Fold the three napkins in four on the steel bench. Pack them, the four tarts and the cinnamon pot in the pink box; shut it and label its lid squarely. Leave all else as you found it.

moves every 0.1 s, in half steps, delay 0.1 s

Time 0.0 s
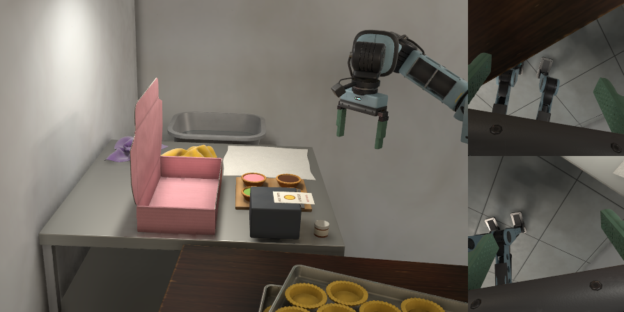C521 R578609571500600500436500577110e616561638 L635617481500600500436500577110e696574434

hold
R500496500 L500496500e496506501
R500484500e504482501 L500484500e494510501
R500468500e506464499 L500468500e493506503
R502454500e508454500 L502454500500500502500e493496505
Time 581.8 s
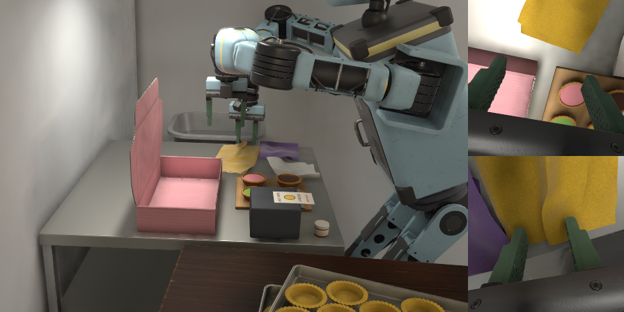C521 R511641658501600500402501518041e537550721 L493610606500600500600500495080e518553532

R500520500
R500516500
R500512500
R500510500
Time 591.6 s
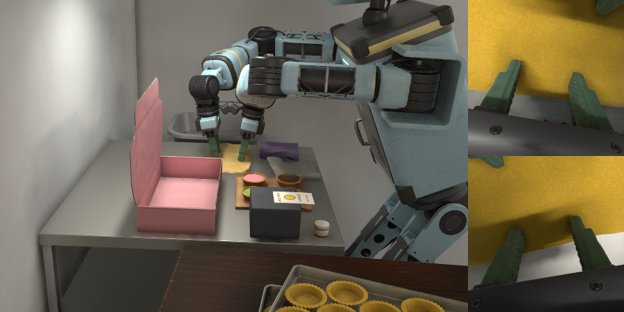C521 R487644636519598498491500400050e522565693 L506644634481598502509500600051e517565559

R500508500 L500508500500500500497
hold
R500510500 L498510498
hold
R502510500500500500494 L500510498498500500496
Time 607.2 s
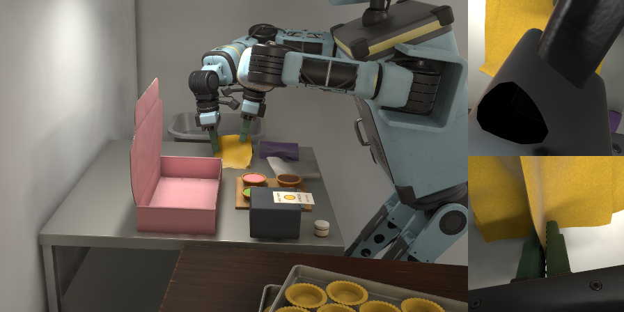C521 R487640636519598498490500400004e523563694 L506630634481598502509500600010e517558557

hold
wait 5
R500494500
R500486498 L500498500
R500480498 L500494500
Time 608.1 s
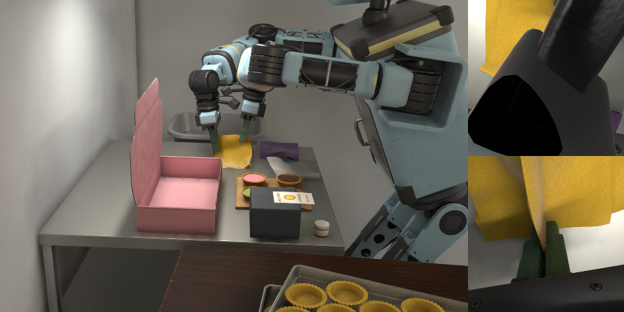C521 R487639636519598498490500400003e523563694 L506630634481598502509500600010e517558557

R502476498 L500492500
R502474498 L500492500
R500472498 L500492500
R500474500 L500490500
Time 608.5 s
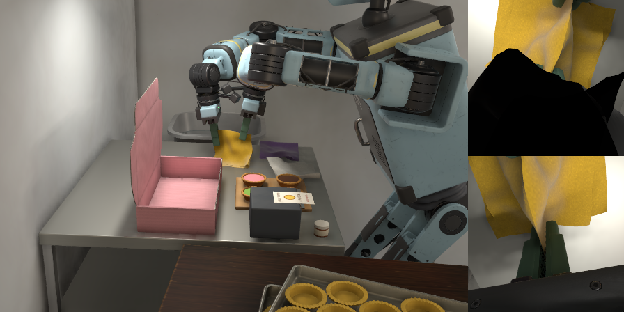C521 R487634636519598498490500400003e523561695 L506628634481598502509500600010e517557557

R500476502 L500488500
R500474502 L500484502
R500472502 L500480502
R502472502 L501478504
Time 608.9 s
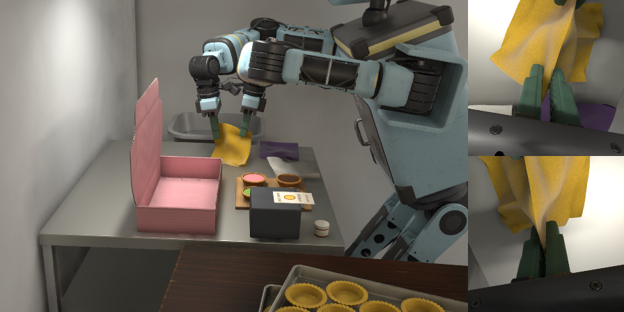C521 R487628636519598498490500400003e523558696 L506625634481598502509500600010e517555557

R502472502e503480503 L501476504
R499472504e503480503 L501476504
R499472504e503482503 L500476502
R501476504 L499476504
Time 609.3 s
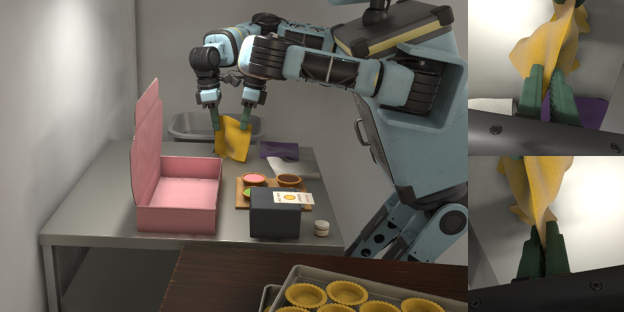C521 R487623637519598498490500400003e524555696 L506620635481598502509500600010e517553557

R501476504 L499476504
R501480504 L502480502
R500482502 L502482502
R500486502 L500486502
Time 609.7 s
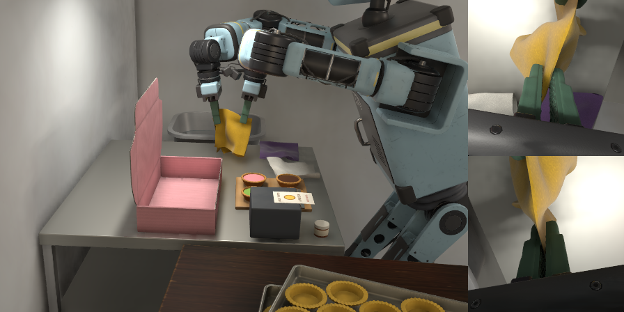C521 R487618638519598498490500400003e525552697 L506615635481598502509500600010e518551557

R500490502 L500490502
L500494502
hold
hold
